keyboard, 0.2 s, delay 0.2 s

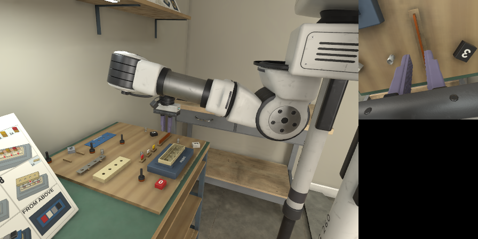R -41 376 861, 0 100 -1, -92 0 39, 20. Base. Camera 450, 2 36 93, 100 -5 0

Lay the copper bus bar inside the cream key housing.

> f4
